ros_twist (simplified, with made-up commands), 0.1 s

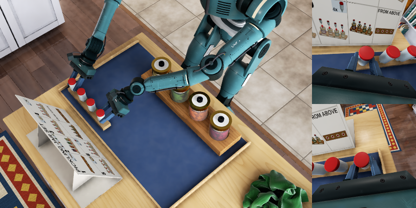R 752 -199 64, 71 3 -71, 4 -100 0, 31. L 754 11 63, 78 -24 -57, -29 -96 0, 31. Base. Camera 1124 849 1497, -34 -43 -84, -76 65 -2

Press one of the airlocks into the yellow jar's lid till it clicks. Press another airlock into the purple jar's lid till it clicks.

right_twist: {linear: {x: 0.000, y: 0.000, z: 0.000}, angular: {x: 0.00, y: 0.00, z: 0.00}}
right_gripper: {position: 0.018}
left_twist: {linear: {x: 0.000, y: 0.000, z: 0.004}, angular: {x: 0.00, y: 0.00, z: 0.00}}
left_gripper: {position: 0.018}
cmd_vel: {linear: {x: 0.000, y: 0.000}, angular: {z: 0.00}}
